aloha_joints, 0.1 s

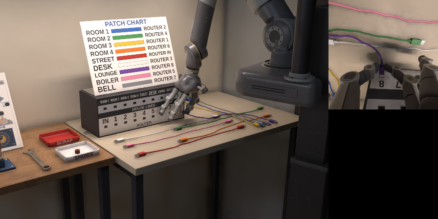R joints 10 40 2 126 14 2 -102, 527 -67 53, 21 -1 -98, 21 98 4, 8, tips 0 -21 175, 30 101 174, 0 11 178, -30 104 172. Torso joints 921. Base. Camera -509 1372 604, 60 -75 -29, -78 -62 0
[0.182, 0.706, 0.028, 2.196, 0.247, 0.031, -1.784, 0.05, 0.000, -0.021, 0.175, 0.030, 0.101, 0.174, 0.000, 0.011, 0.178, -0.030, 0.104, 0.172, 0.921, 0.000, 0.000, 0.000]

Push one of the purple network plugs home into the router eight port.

[0.181, 0.708, 0.027, 2.192, 0.246, 0.035, -1.785, 0.00, 0.000, -0.008, 0.170, 0.030, 0.100, 0.174, 0.000, -0.011, 0.167, -0.030, 0.099, 0.175, 0.921, 0.000, 0.000, 0.000]
